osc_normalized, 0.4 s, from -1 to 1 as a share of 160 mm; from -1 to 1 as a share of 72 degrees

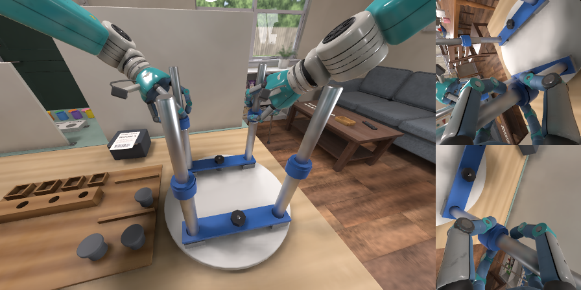R 537 -163 1017, 63 41 -66, 78 -34 53, 31, tips 0 -32 123, 12 0 116, 0 12 116, -32 0 123. L 511 25 1017, -37 -66 -66, -39 75 -53, 31, tips 0 31 122, 13 0 117, 0 -13 117, -33 0 123. Base. Head -8 36. Camera 163 -12 1172, 80 -11 -59, -14 -99 0

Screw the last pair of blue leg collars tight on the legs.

[0.000, -0.012, -0.006, -0.003, -0.005, -0.177, 0.75, 0.000, 0.000, 0.000, 0.000, 0.000, 0.000, 0.000, 0.000, 0.000, 0.000, 0.000, 0.000, -0.007, 0.007, -0.001, -0.001, 0.001, -0.098, 0.75, 0.000, 0.000, 0.000, 0.000, 0.000, 0.000, 0.000, 0.000, 0.000, 0.000, 0.000, 0.000, 0.000, 0.000, 0.000, 0.000, 0.000]
